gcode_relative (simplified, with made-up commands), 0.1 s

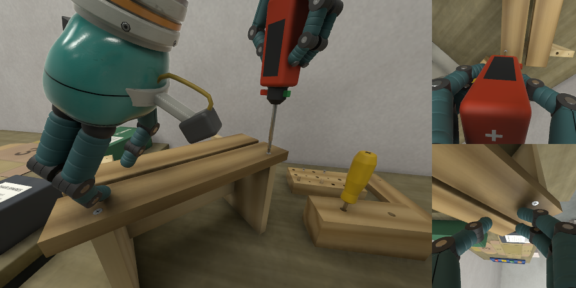R 357 121 973, 24 44 -86, -95 29 -12, 30, tips 0 -24 146, 12 25 147, -12 22 147. L 457 -95 1101, -5 -2 -100, 84 54 -5, 35, tips 0 24 143, 12 -28 146, -12 -28 146. Base. Head 0 22. Camera 201 0 1068, 93 0 -38, 0 -100 0

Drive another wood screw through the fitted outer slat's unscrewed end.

T1 G91 G1 X0.0 Y0.0 Z0.0 A0.0 B0.0 C0.0 S40.4
T2 G91 G1 X0.1 Y-0.1 Z5.6 A0.0 B0.0 C0.0 S19.9
